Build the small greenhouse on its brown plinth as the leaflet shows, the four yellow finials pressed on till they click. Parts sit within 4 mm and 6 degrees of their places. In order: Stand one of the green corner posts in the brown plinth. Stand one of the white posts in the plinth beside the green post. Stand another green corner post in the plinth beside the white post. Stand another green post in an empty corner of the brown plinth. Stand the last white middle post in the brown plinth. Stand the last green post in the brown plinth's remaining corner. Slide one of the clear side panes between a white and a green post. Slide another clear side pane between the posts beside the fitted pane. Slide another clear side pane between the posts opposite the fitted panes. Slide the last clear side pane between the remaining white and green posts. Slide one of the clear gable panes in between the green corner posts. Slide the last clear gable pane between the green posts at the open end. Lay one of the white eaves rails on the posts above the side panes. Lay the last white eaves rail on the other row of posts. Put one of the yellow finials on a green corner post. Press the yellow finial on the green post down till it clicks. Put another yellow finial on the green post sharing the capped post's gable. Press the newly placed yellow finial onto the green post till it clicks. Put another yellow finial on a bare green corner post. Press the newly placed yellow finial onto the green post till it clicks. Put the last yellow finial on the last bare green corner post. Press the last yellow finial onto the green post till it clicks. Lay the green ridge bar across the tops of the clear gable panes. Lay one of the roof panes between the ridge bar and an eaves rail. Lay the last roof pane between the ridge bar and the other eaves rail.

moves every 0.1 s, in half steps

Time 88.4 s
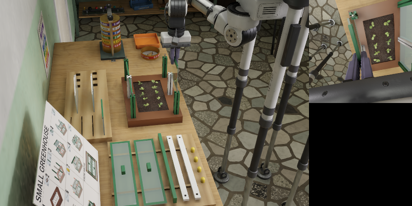C538 R523694568498600500401498485005e531649657

R500508500
R500512500
R500512500
R500512500
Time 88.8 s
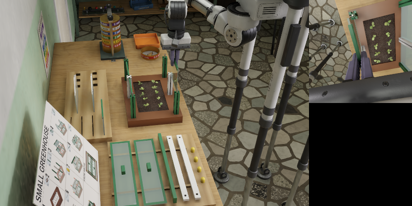C538 R523696568498600500401498485005e531650657

R500510500
R500508500
hold
R500500500
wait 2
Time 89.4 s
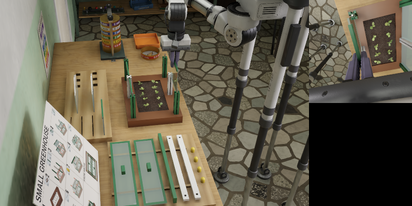C538 R523698568498600500401498485005e530651658

R500522500e500504500
R500544500e499512501
R500564500
R500572500
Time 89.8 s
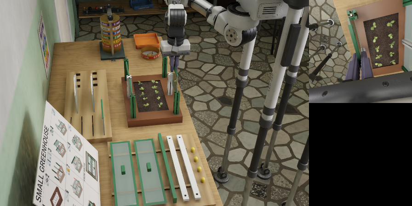C538 R523705568498600500401498485005e530653658

R500576500
R500572500
R500562500e496522498
R500548500
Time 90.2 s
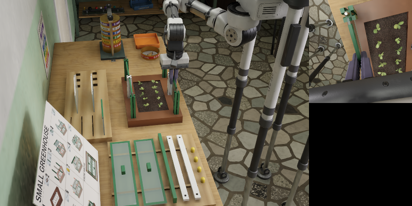C538 R523720568498600500401498485005e529661658

R500526500
hold
hold
R500500500
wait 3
R500500500500500500517
hold
hold
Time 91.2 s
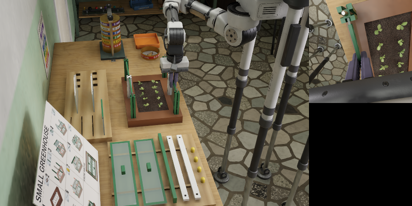C538 R523723568498600500401498485005e528662658

hold
hold
hold
hold
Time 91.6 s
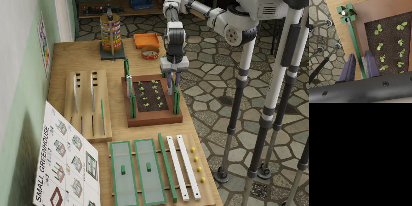C538 R523723568498600500401498485022e529662658

R500482500
R500458500
R493430498
R483414494500500500504
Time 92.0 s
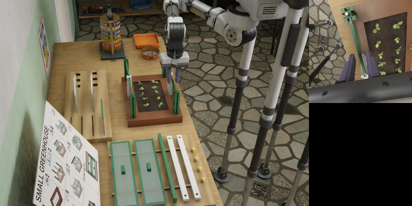C538 R522715568498600500401498485022e529658658

R454428480e485462475
R422460463500500497500e466476458
R399488455e454492444
R392500453e453502443
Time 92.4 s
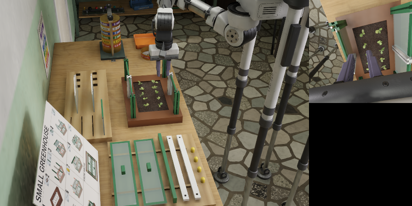C538 R509705561499600500401499485026e524654651

R392504453e454504439
R393506452e456508437
R392506453e459508435
R392506453e460506430
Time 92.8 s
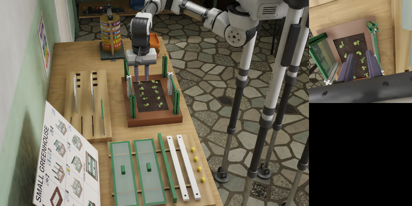C538 R488705552500600500401500485026e515655638

R392506453e463506428
R393504452e465508424
R392506453500500503500e467510417
R392510453e470510411
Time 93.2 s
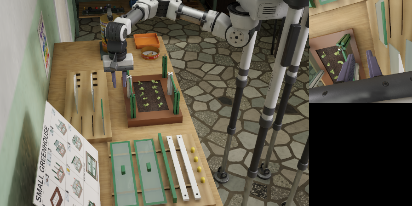C538 R466706542500600500401500485026e508656622

R405530459e476522424
R426552467e481530438
R455564481e489532464
R480560494
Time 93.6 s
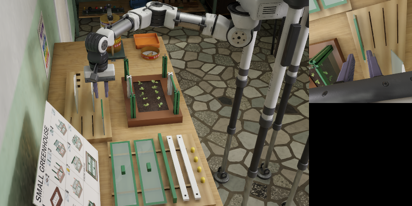C538 R451714535500600500401500485026e504661609

R496540501
hold
R500502500
hold
